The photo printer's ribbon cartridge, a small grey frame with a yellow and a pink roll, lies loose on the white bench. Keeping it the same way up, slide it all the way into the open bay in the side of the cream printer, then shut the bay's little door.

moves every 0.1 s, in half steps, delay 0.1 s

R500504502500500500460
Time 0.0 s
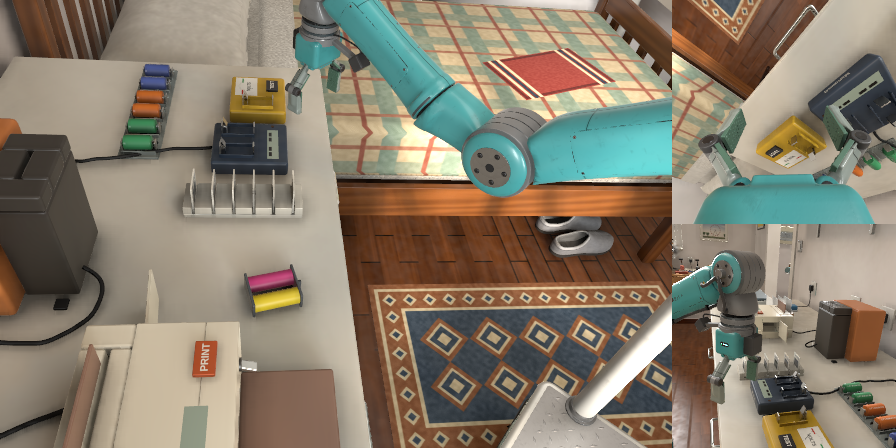C546 R504639464500600500436500423096

R503500495503496505460
R510494484508492510460
R520490465513486517500
R528482445518480522468
R530480429519476525500
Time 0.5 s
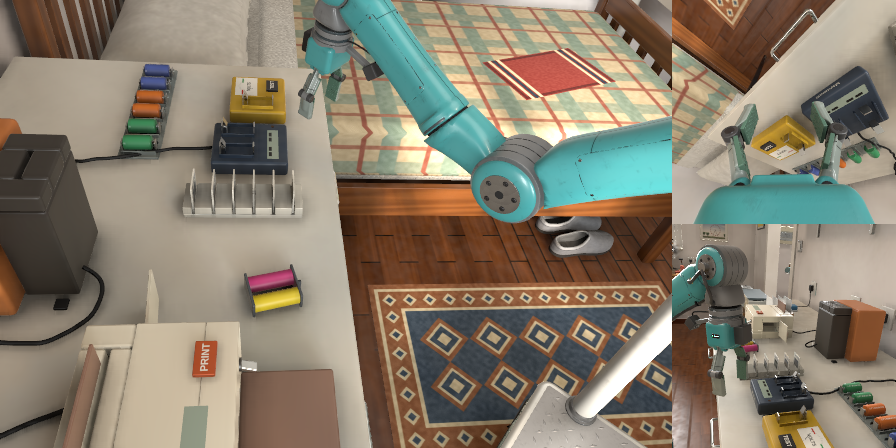C546 R508636458489599508442500418059

R524482417518474522500
R520488408516472520500
R513494403515472517500
R507498399511472517500
R502502396507470516500
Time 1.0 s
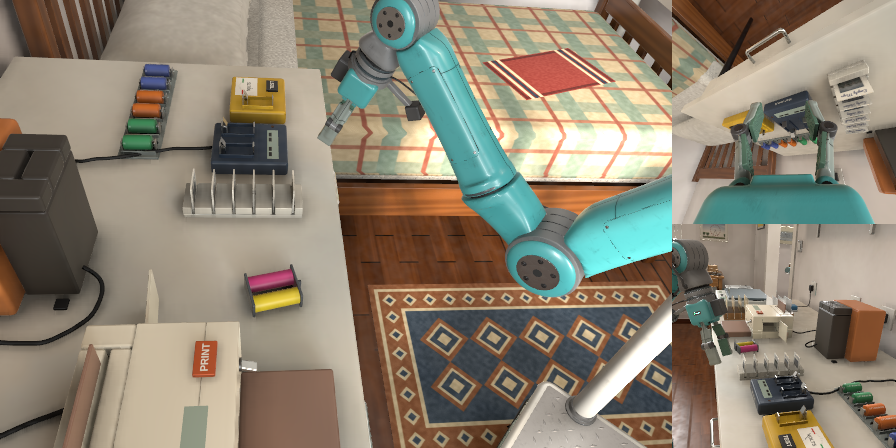C546 R513632433466592518464505407055

R498508397505468513500
R496510397503468513500
R493512398499466514500
R491514400495466513500
R491514402495464515500
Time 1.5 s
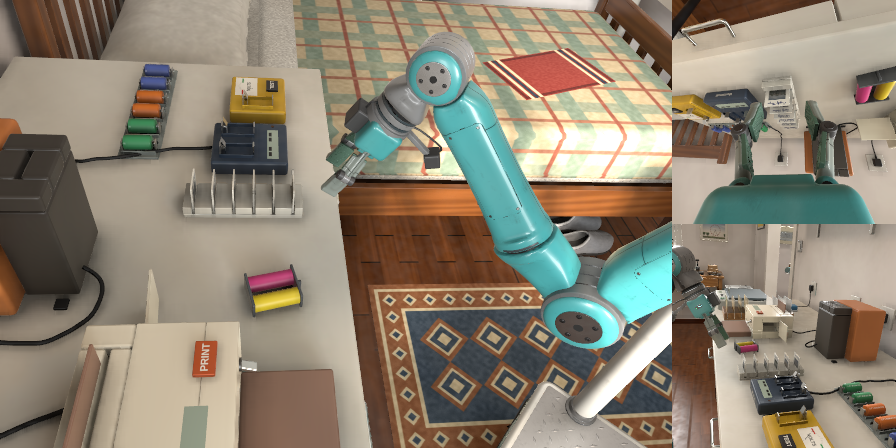C546 R513633404449586509493506400055

R491516402493464515500
R490516406491464514500
R489516410491464514500
R493514429491470512500
R494512452492480509500
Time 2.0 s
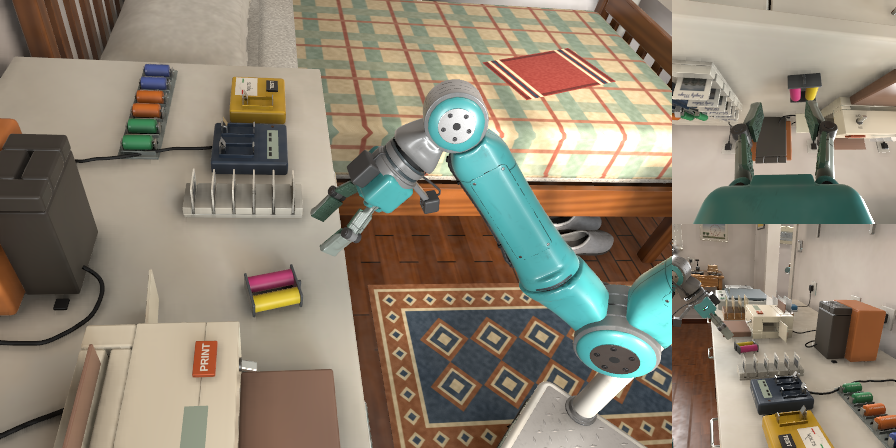C546 R511636377439578485526502403055

R496508472495488505500
hold
hold
hold
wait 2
R499506506
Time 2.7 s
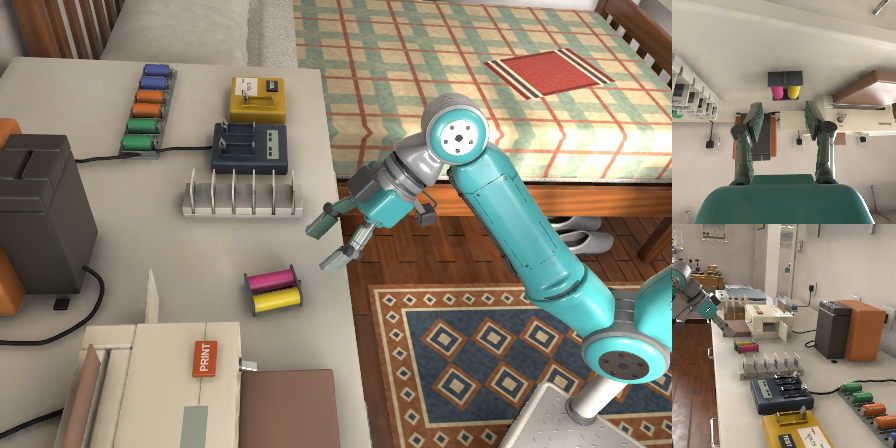C546 R510637372438576479533500405055

hold
hold
R500504502500500500465
R498520500500500498500
R495540497501502496500
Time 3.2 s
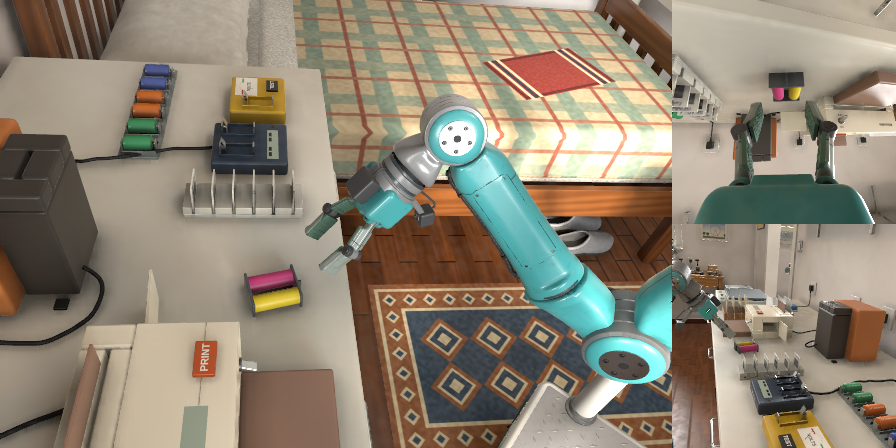C546 R510638372438576479533500405054

R495552497501502494500
R495554497501502494500
R493546496501500496500
R490536498
R490524500
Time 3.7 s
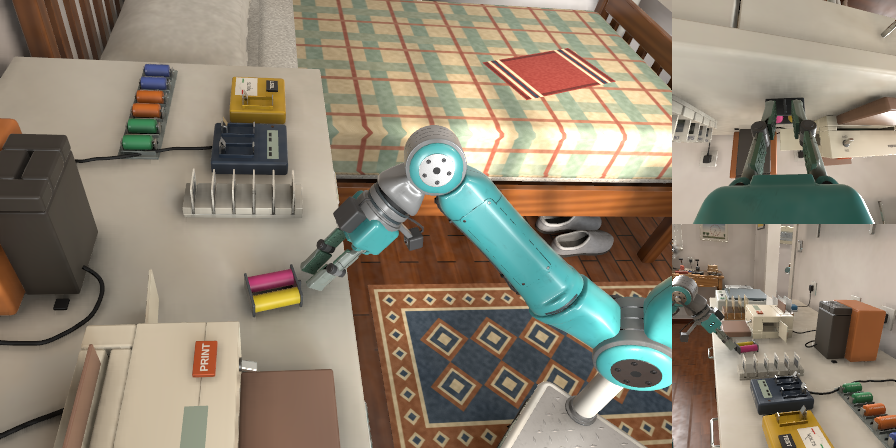C546 R508651370442579480532500405020

R488512499
hold
hold
R500502502500500500480
hold
hold
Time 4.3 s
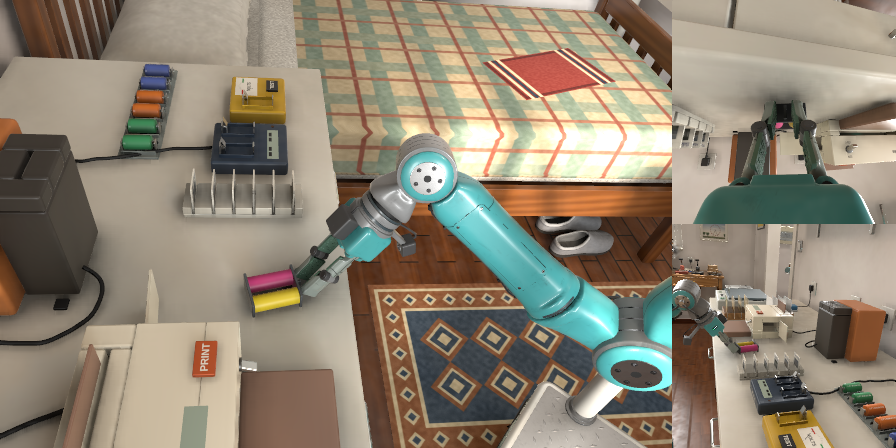C546 R506653370442579480532500405020

hold
hold
hold
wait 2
R491486502500492502500
R479470502500482502500
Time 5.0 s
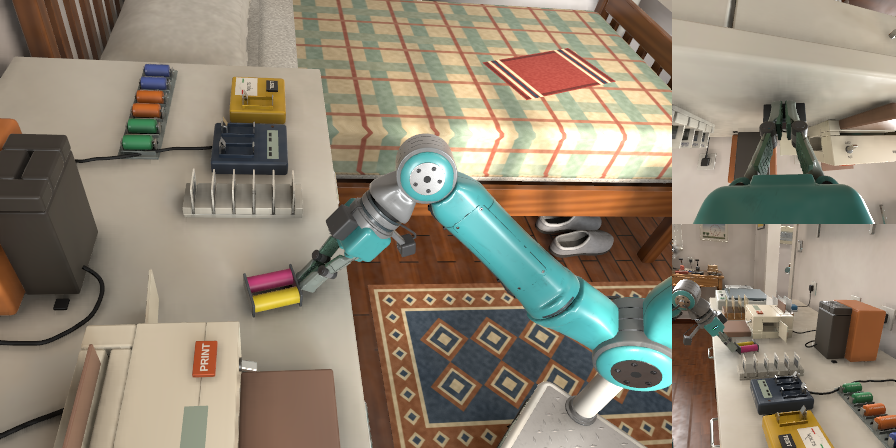C546 R506653370442579480532500405003

R467460501500468502500
R457456499500456502500
R449466497500448500500
R443482498500444500500
R443494498500444498500
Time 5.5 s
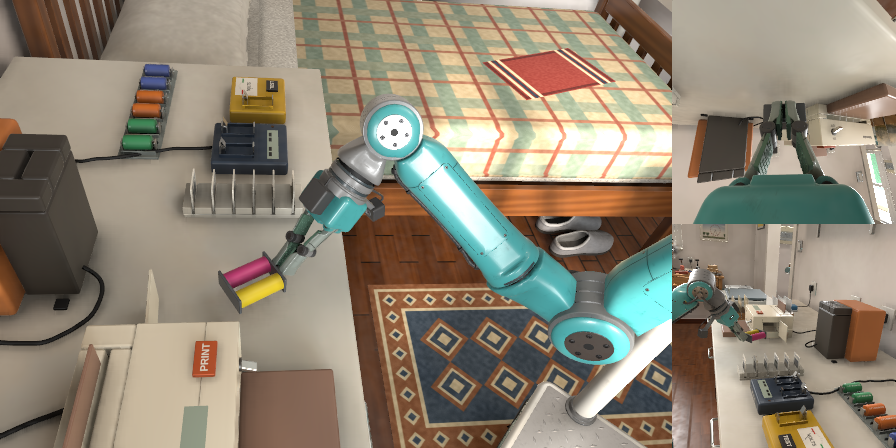C546 R496643369451578462562501421003

R443500498500444498500
R441502498500444500500
R442502496500444500500
R441504491500446500500
R441504489502452500500
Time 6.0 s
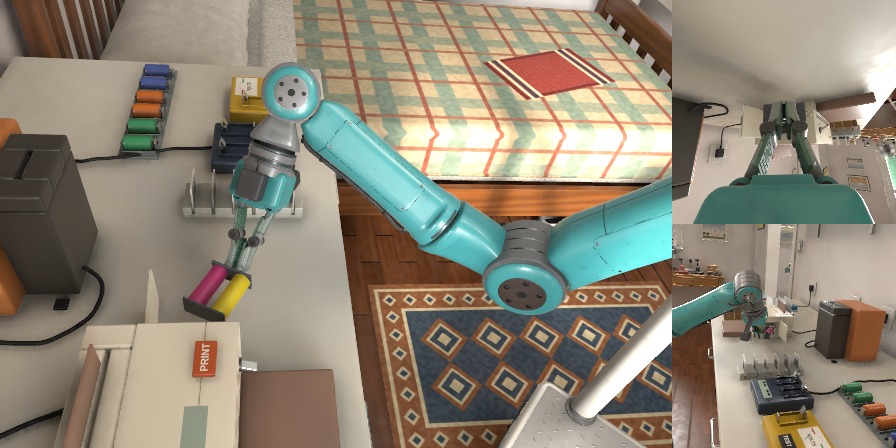C546 R480642367479579442594500466003

R453502490502466502500
R469502491500480502500
R486504497500490500500
hold
R500502502
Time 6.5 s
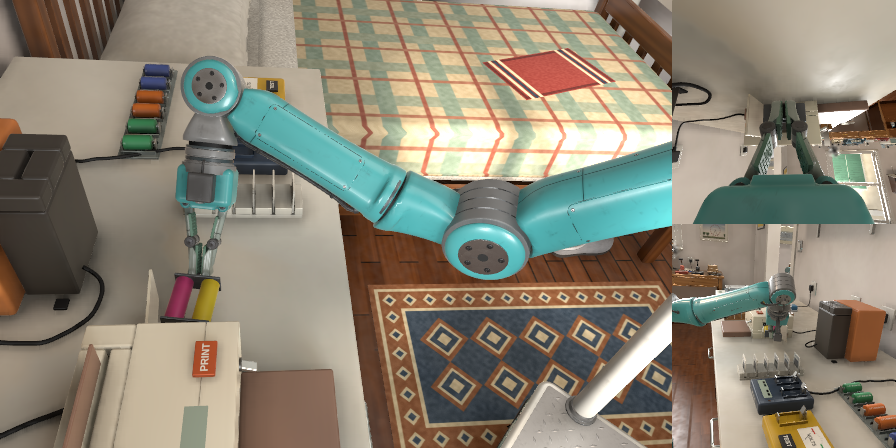C546 R469642364497579438600500495003

hold
R500502500
R497502493500500502500
R493504484499500504500
R496504483
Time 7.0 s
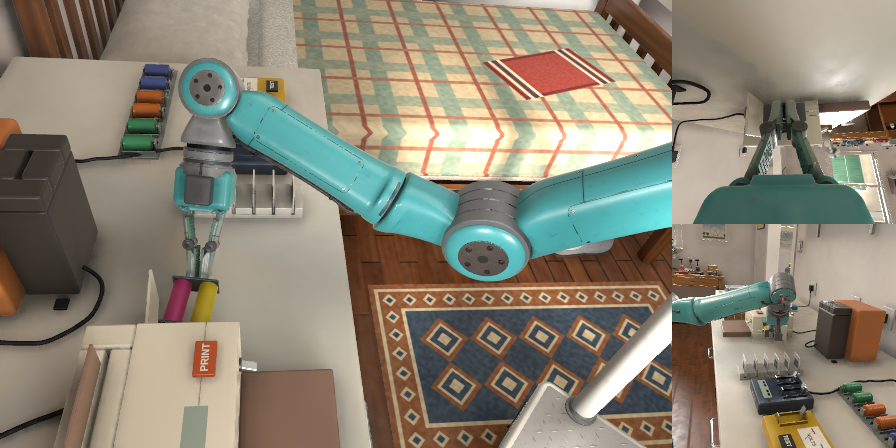C546 R468642362496579439600501495003

R499502485
R504500491
R508502491
R505502487
R498502481500496500500
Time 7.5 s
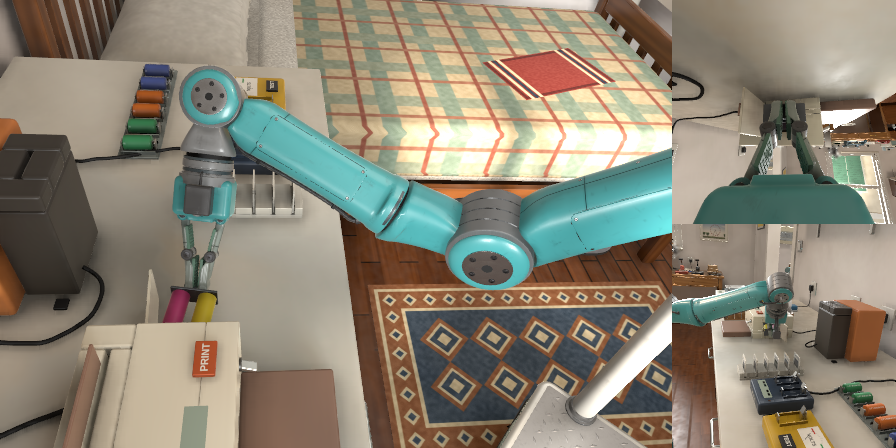C546 R469642358495579439600502495003

R492502472500490500500
R490502461498486500500
R493502456500488502500
R495500456500490502500
R496502462500492500500
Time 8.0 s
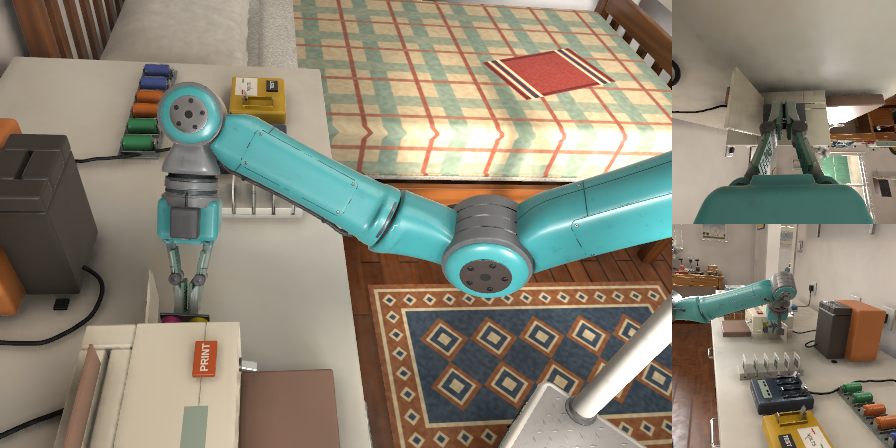C546 R467643348501579439600502504003

R497504469498494500500
R499504475498496500500
R502504480
R501504484
R500504490
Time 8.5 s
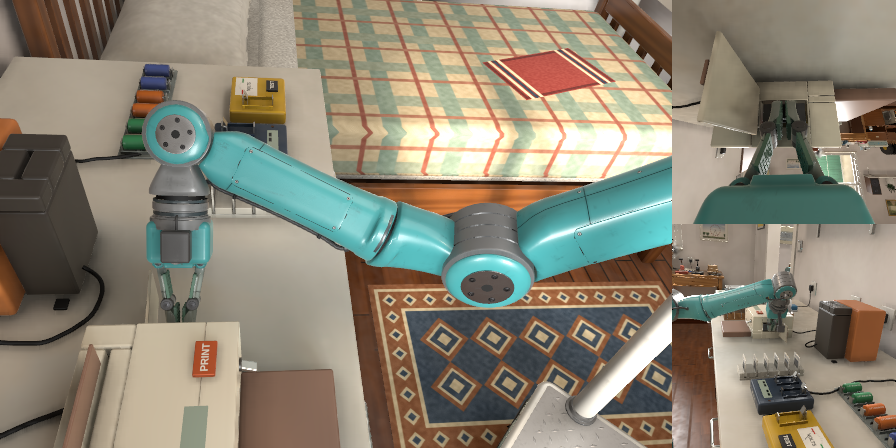C546 R467643339504579438600502509003

hold
hold
R500502498
R499502496
R499502494
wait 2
R501502496
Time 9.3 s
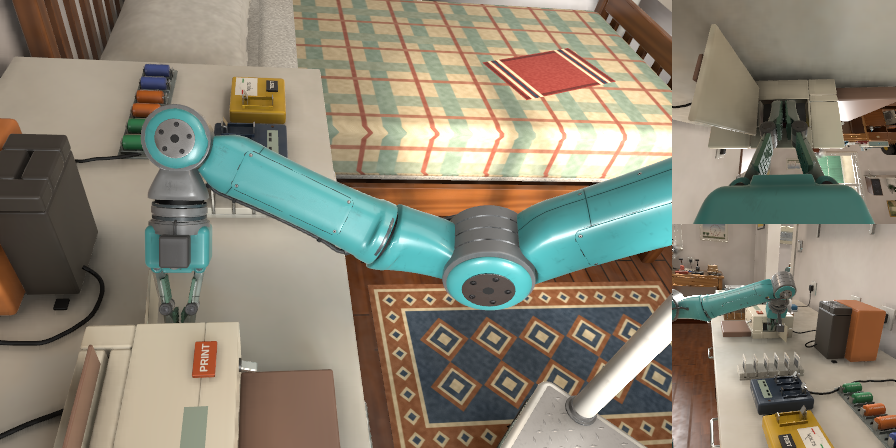C546 R467643338504579439600502508003

R501502496500500502510
hold
hold
hold
hold
hold
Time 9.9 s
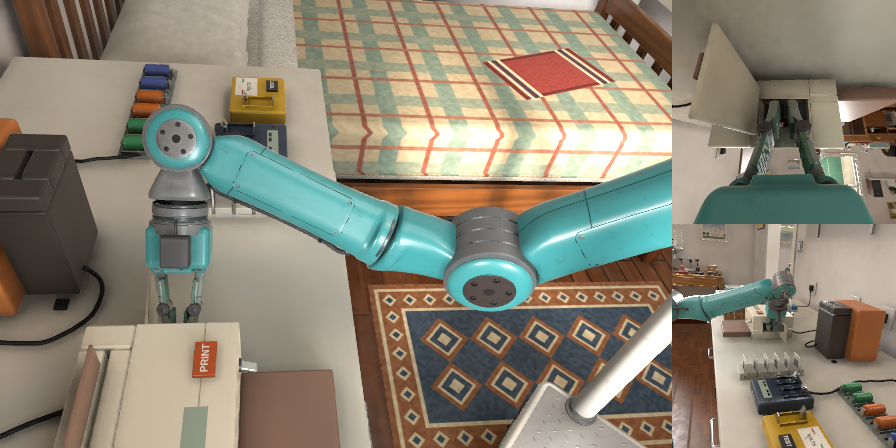C546 R467643338503579439600503508014

R500502500
R501500516
R503492535498502500492
R505476542500508502484
R503460535499514504500
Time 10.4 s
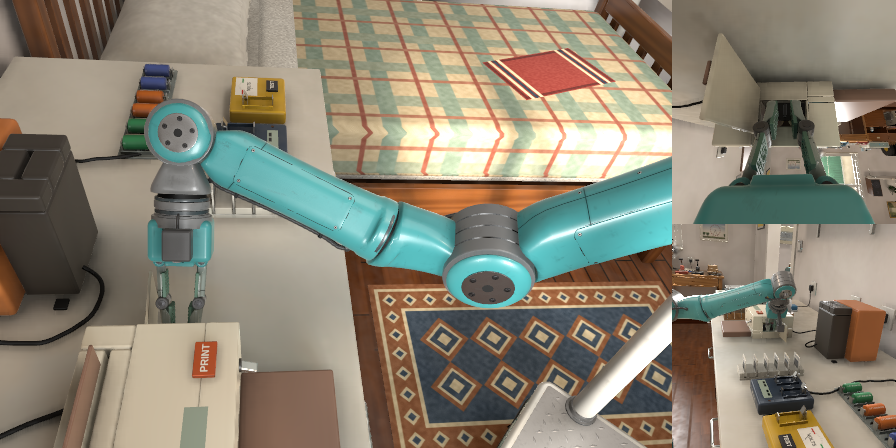C546 R467642342503579438600503508016

R492448527502520502500
R476442524504524501500
R452450516504526501500
R428470511507526497500
R420496509507524495500
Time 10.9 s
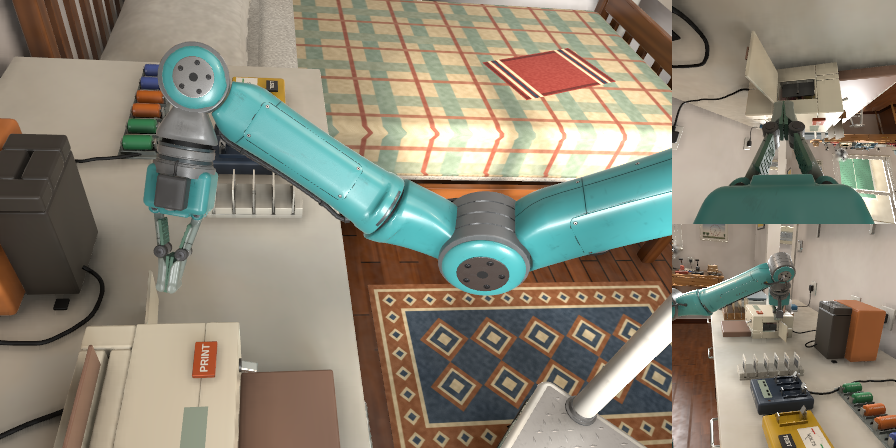C546 R462628348489580441599505488000

R424518510507522495500
R448542513510520494500
R476556515510518494500
R503552515507512495500
R521538515505508497500
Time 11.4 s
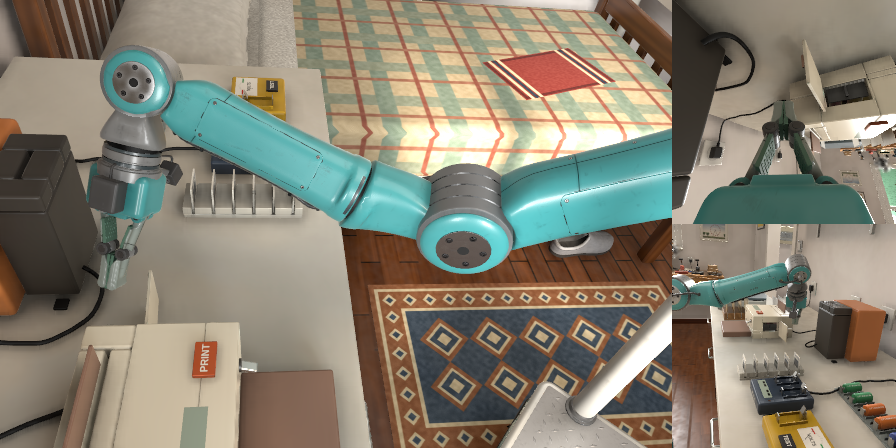C546 R446634351483585451595501469000

R539520517
R552508515
R559504511
R561504503
R559502492
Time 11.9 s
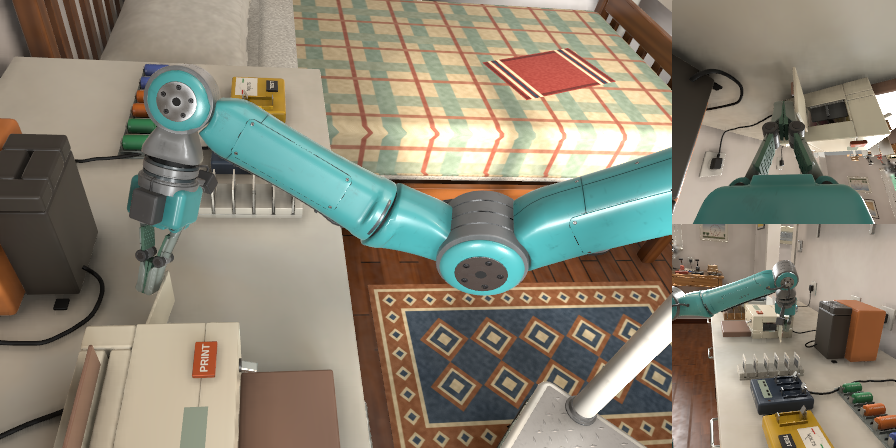C546 R457639354482587453594501465000

R555502481
R550504468
R539504459
R526502463
R515502470
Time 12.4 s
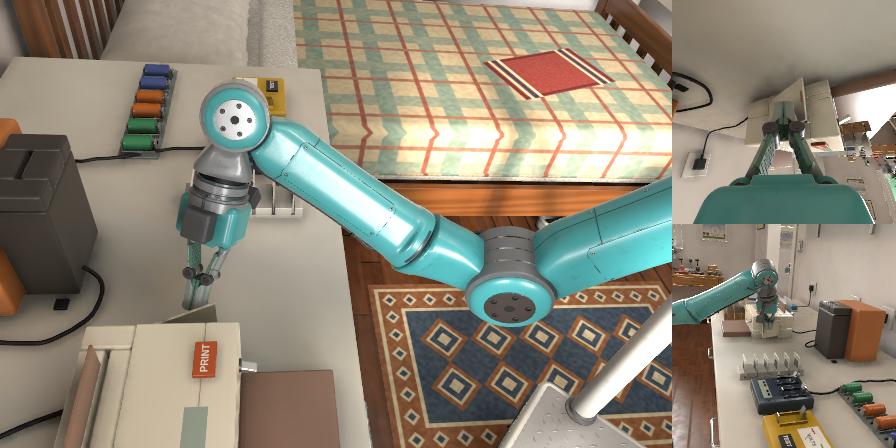C546 R471639347482587454594501465000

R507502479
R503502486
R502502490
hold
hold
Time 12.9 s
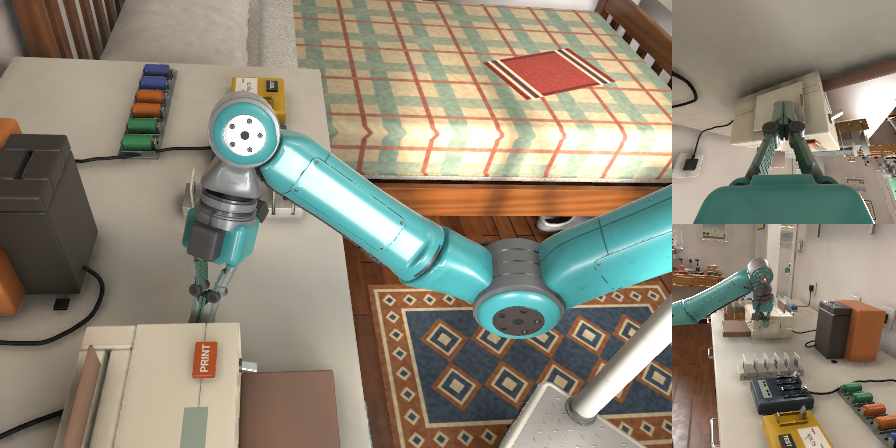C546 R474639342482587454594501465000

R500502498
R500502500
R499498514
R500490531498498502540
R506478550498500508540
R512470560499500514540
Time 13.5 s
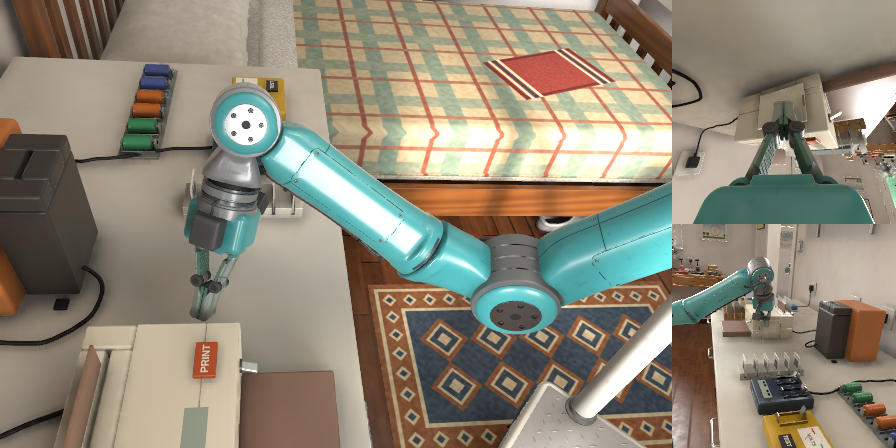C546 R474637346481586453594502466000

R516468559501500516540
R517468553501500516540
R513474542499500514540
R508484530500500510540
R502494517499500504540
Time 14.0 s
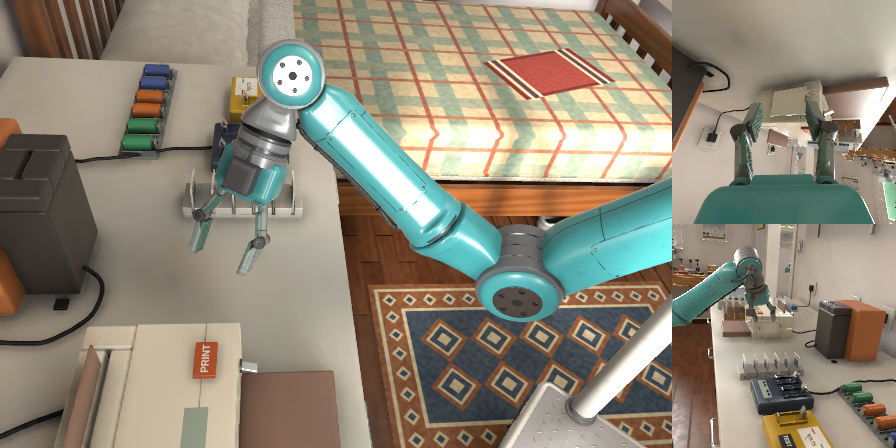C546 R478628360469582453593515465061

R501500506
R502502502500500500500
hold
hold
hold
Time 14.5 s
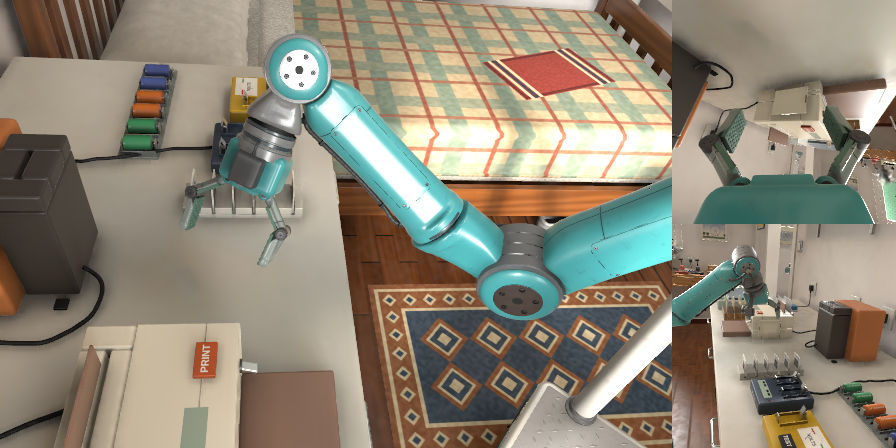C546 R478627361468582453592517466096

hold
R499502504
hold
R500502502
hold
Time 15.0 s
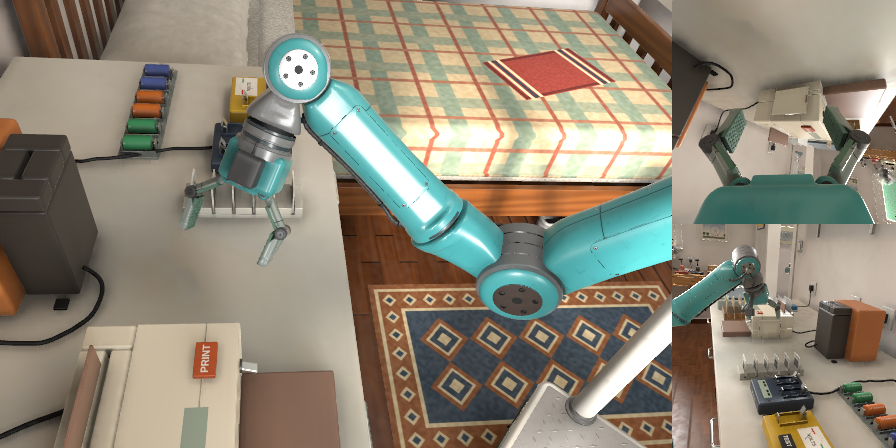C546 R478627361468582453592516466096

hold
hold
hold
hold
hold
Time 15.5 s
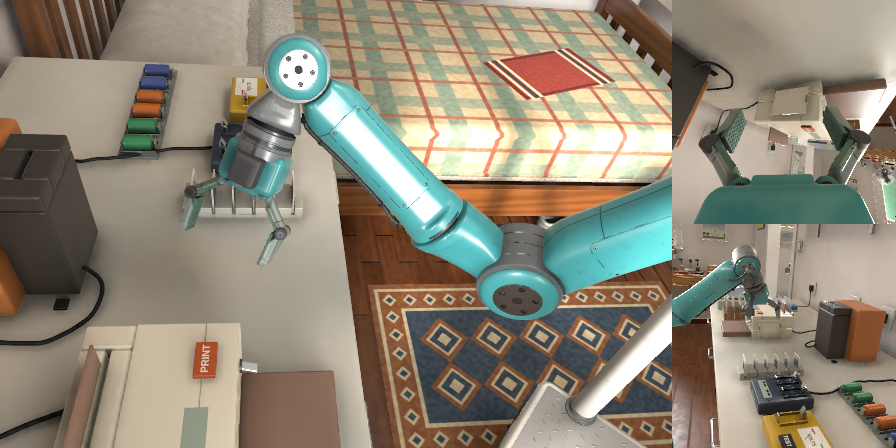C546 R478627361468582453592516466096

done
